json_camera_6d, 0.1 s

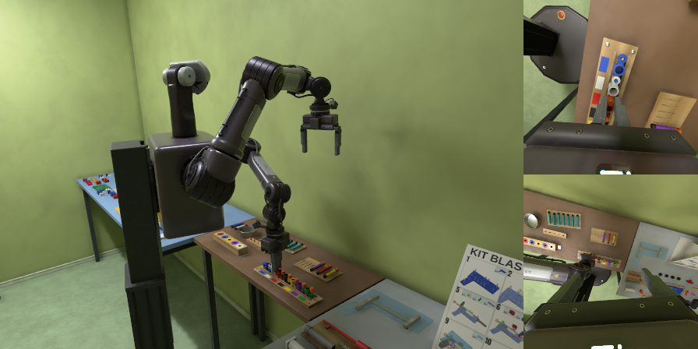R 199 -82 1259, 5 96 26, 82 11 -57, 110. L 56 340 1387, 6 97 25, 70 -22 68, 12. Base. Camera 741, -5 -97 -26
{"right": {"position": [0.199, -0.082, 1.259], "rotation": [0.575, -0.240, 0.782, 0.817, 0.109, -0.567], "gripper": 0.110}, "left": {"position": [0.056, 0.340, 1.387], "rotation": [-0.712, -0.135, 0.689, 0.700, -0.216, 0.680], "gripper": 0.012}, "base": [0.000, 0.000, 0.000]}

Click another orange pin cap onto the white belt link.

{"right": {"position": [0.200, -0.082, 1.259], "rotation": [0.575, -0.240, 0.782, 0.817, 0.109, -0.567], "gripper": 0.110}, "left": {"position": [0.057, 0.343, 1.389], "rotation": [-0.705, -0.137, 0.696, 0.707, -0.213, 0.675], "gripper": 0.023}, "base": [0.000, 0.000, 0.000]}
